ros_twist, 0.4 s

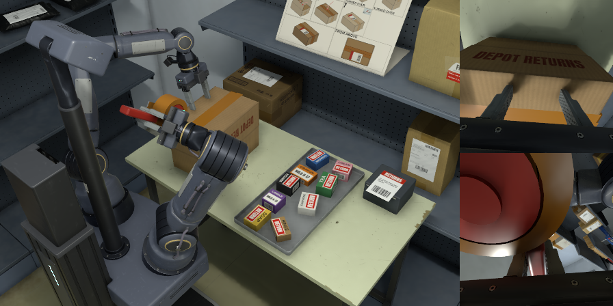R 196 45 357, -32 91 26, -68 -4 -73, 22. L 489 119 207, 2 -22 -97, 100 7 0, 69. Base. Camera -490 -941 1218, 54 52 -66, 66 -75 -5

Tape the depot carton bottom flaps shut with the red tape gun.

right_twist: {linear: {x: 0.001, y: 0.000, z: -0.102}, angular: {x: 0.01, y: -0.35, z: 0.00}}
right_gripper: {position: 0.000}
left_twist: {linear: {x: 0.001, y: -0.001, z: 0.000}, angular: {x: 0.00, y: 0.00, z: 0.00}}
left_gripper: {position: 0.070}
cmd_vel: {linear: {x: 0.000, y: 0.000}, angular: {z: 0.000}}
